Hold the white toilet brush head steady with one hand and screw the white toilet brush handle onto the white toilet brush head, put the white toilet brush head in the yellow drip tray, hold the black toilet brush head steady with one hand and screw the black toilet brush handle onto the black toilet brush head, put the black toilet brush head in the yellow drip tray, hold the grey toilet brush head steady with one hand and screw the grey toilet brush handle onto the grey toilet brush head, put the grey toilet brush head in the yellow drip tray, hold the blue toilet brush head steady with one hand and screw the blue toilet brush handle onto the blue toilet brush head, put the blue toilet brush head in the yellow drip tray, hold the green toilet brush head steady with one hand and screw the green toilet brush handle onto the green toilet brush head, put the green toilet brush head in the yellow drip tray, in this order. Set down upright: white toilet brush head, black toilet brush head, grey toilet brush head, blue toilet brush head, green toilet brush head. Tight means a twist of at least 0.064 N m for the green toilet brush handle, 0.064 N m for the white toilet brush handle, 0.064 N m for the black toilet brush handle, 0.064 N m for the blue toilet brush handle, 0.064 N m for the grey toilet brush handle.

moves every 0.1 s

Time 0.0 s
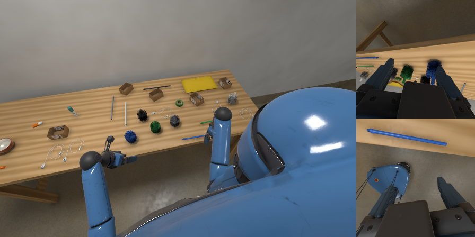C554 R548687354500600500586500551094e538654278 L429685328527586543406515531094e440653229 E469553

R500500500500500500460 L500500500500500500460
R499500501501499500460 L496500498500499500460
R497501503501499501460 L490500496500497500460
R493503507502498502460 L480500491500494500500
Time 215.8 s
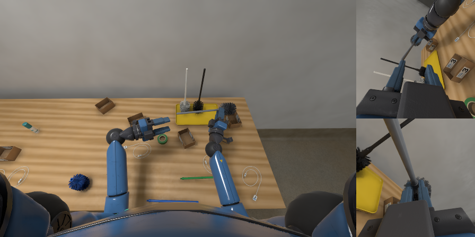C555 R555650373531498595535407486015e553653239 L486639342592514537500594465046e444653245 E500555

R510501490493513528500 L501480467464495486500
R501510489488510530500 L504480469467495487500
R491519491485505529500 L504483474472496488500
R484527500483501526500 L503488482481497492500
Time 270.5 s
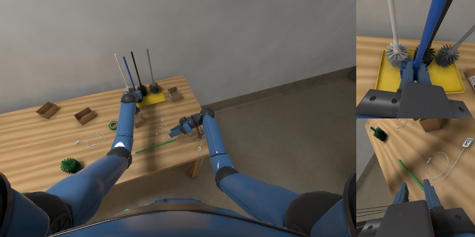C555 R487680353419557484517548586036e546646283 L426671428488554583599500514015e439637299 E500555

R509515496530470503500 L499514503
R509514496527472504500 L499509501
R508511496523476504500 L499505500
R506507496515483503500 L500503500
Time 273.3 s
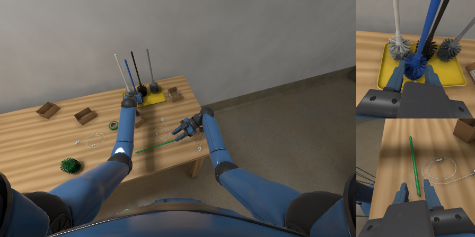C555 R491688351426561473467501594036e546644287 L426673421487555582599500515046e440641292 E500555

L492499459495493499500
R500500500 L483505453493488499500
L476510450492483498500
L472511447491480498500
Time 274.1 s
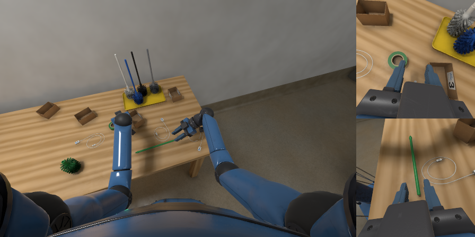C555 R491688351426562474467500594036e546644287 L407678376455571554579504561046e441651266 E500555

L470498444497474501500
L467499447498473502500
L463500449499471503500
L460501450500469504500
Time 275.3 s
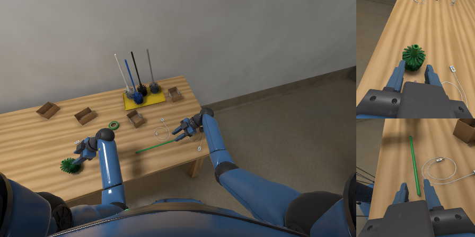C555 R491688351426562474467500594036e546644287 L369674314420555476471500596046e441653253 E500555

hold
hold
R499503499 L495501499
R497506499 L489502497
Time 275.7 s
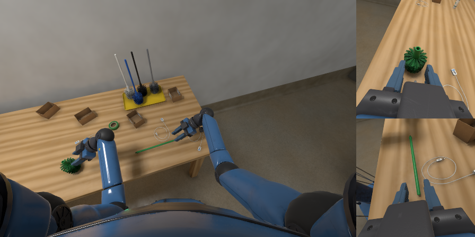C555 R491688351426562474467500594036e546644287 L369674313420554474469500595046e441653253 E500555

R494511498 L483504494500499500500
R493514498 L480505494
R494514498 L481504494
R495512499500499500500 L484503495
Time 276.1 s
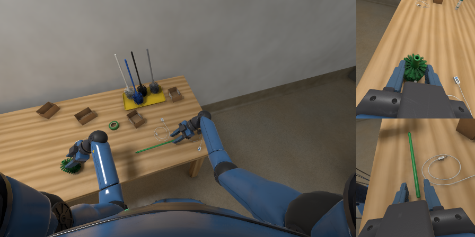C555 R489693350426562474467500594036e545644288 L361676311420554473469500595046e440653254 E500555

R497508499 L489502496
R499505499 L493501498
L497500499
hold
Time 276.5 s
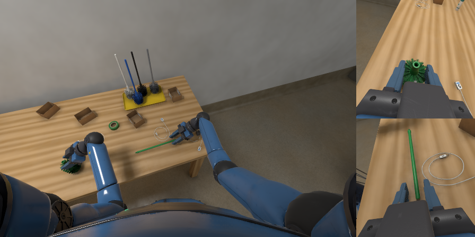C555 R488697350426562473466500594036e544643288 L356677310420554473469500595046e440653254 E500555

R500500500
L500500500
R500500500500500500464 L500500500500500500460
L500500500500500500460
L500500500500500500460
hold
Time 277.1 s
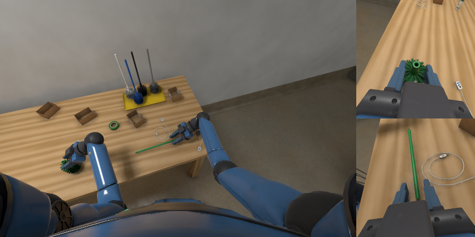C555 R488697350426562473466500594036e544643289 L356677310420554474469500595036e440653254 E500555

L500499500501500500464
hold
L500500499
hold
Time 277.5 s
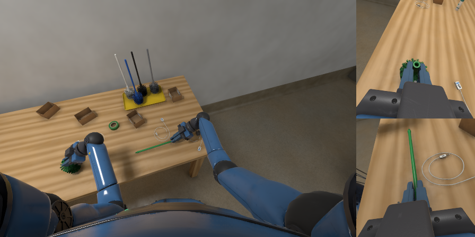C555 R488697350426562473466500594009e544643289 L356677309420555474469500595015e440653254 E500555

hold
hold
R500496500
R500492500
R500488500
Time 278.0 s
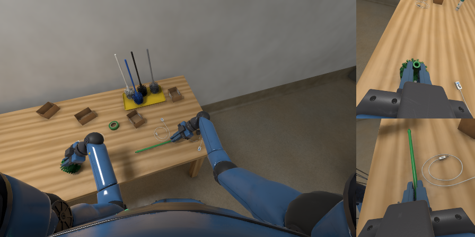C555 R488694350426562473466500594009e544643288 L356677309420555474469500595015e440653254 E500555

R499483501501500500500
R497479504504500501500 L500498500
R495478507508499501500 L500495500
R492480511514499502500 L500488501
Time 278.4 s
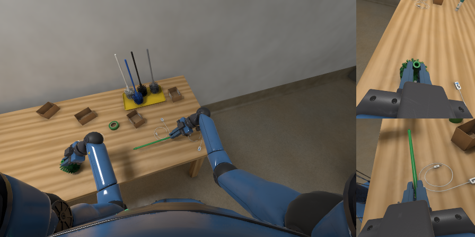C555 R486685352426563479465490593009e544644287 L356676309420555474469500595015e440653254 E500555

R490482514519498502500 L500481502499501501500
R488483517523497502500 L499476508498505502500
R486483521526497502500 L497474516496510504500
R486482522528497502500 L496476529493517507500
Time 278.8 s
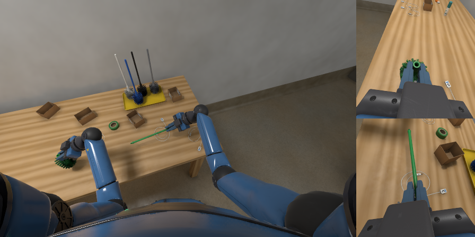C555 R480678361424565499462457582009e543645284 L355665315415550481480503598015e439653256 E500555

R487479521529497502500 L498481540490523509500
R488476519529498502500 L502486547489526511500
R488473518529498501500 L507488551488528513500
R490470516529498500500 L513489553487529514500
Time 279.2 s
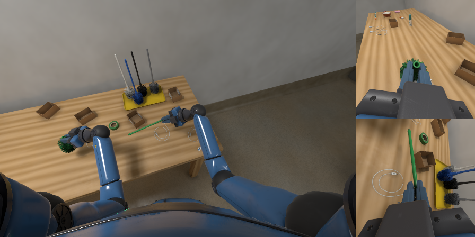C555 R475667369423559525460425553009e542647280 L357659337406533510517521596015e440653257 E500555

R491468514528498500500 L518490553487529514500
R491466513528498499500 L524491553488528515500
R492464511529498499500 L530492552488528516500
R493461509529499499500 L535493550488528517500
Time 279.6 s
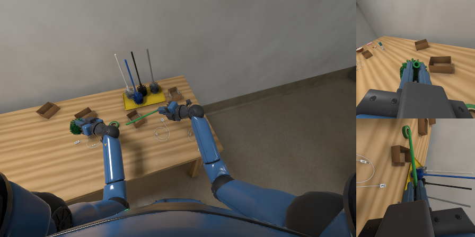C555 R471653374423547543457412519009e541648276 L367655357410518540544543579015e441653257 E500555

R494459507528500498500 L540495547489527517500
R495457503528500498500 L544497543490526517500
R496457501527501498500 L548499540490526518500
R497461500524502499500 L549500535491524518500
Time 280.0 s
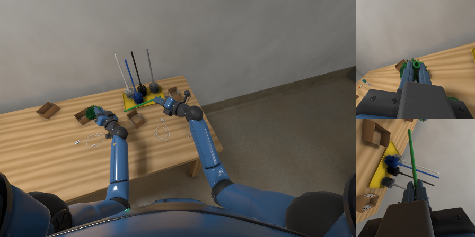C555 R469632376425525561454414477009e541649273 L389653379432504574554570546015e442653257 E500555

R496466499522502499500 L548502529492522516500
R493475498517501499500 L540503521494518513500
R490484498512501499500 L529503514496513509500
R488494500507501499500 L517502507498508505500
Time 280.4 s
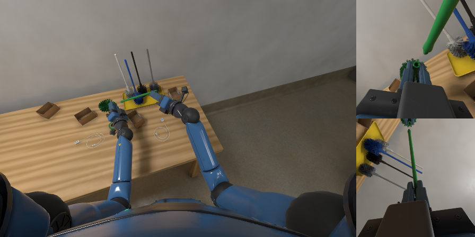C555 R465623376427511567451423459009e540650271 L404654388451500587549583527015e442653257 E500555

R486502501503500500500 L507501503
R488505502
R490505502
R493503501
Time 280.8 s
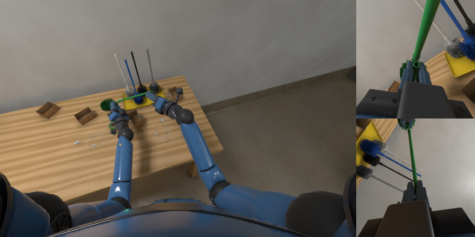C555 R460625376426510567451424458009e538649272 L405655388452500588549583526015e442653257 E500555

R497501500 L500499499
R499500499
hold
R500500500
hold
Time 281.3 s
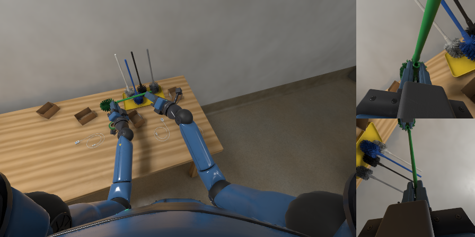C555 R460625377426510567451423458009e538649272 L405654388452500588549583527015e442653257 E500555

hold
R500501501
R500503502500499499500
R498503501
R496503501
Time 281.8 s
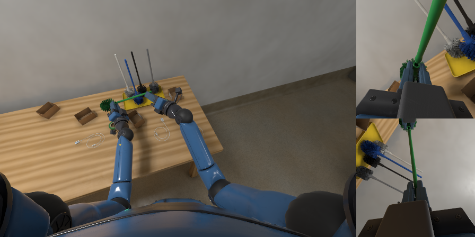C555 R459626377426510566451424457009e538649272 L405654388452500588549583527015e442653257 E500555

R496502501
R497501500
R497501500
R497501500
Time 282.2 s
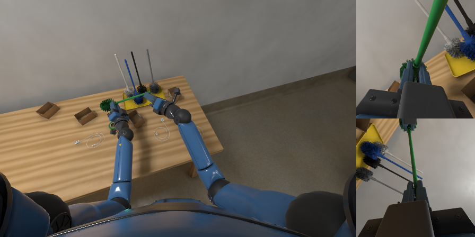C555 R458627378426510566451424457009e537648273 L405654388452500588549583527015e442653257 E500555

R497501500
R497501500499501500500
R498501500494503501500
R498500499489506502500 L501499500500501501500
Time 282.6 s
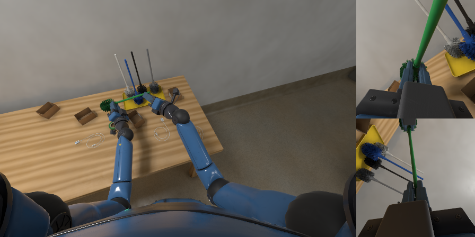C555 R457627378427511567451423459009e536648273 L405655388452501588549583527015e442653257 E500555

R498499499483509503500
R498499499479511503500
R498499500478512504500
R498499500477512504500
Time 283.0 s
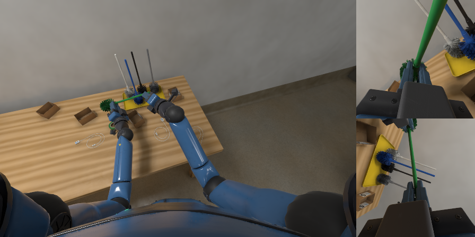C555 R456627377436527572451414489009e532647276 L405655388452501588549583526015e442653257 E500555

R499499500477512504500
R498499500478512504500
R498499500478512504500
R498498500477512504500
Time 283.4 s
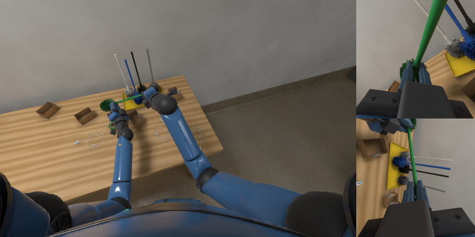C555 R456626378449550570459415532009e525642283 L405655388452501588549583526015e442653257 E500555

R499499501477511504500
R499499501477511504500
R499499500477512504500
R499499500478512504500
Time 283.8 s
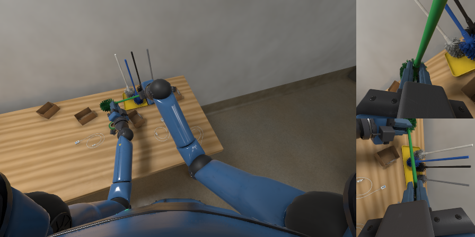C555 R456626378456568559470427562009e518634293 L405655388452501588549583526015e442653257 E500555

R499499501478512504500
R499499501477512504500
R499499501477512504500
R499499501478512505500
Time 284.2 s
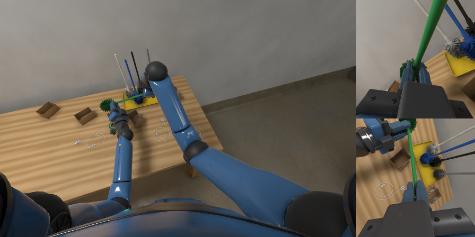C555 R456626379462584538490455589009e514624303 L405655388452501588549583526015e442653257 E500555

R499499501478512505500
R499499501478512504500
R499499501478512504500
R500500501478512505500
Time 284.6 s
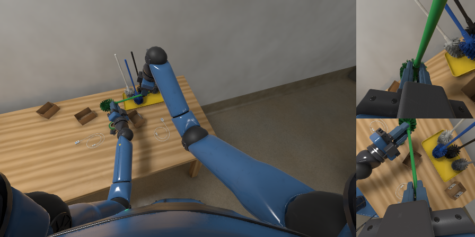C555 R456625379462591515509488599009e513614312 L405655388452501588549583526015e442653257 E500555

R500500501478512505500
R500500501478512504500
R500500501478512504500
R500500501478512504500
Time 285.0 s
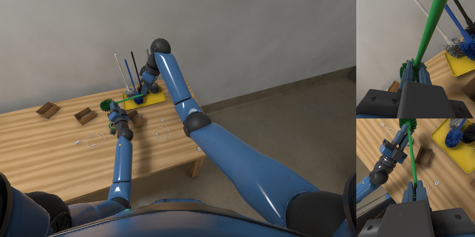C555 R456625380456590491527523594009e515604319 L405655388453500588549583526015e442653257 E500555

R500500501478512504500
R500500501479512504500
R500500501483510503500
R500500501487508502500
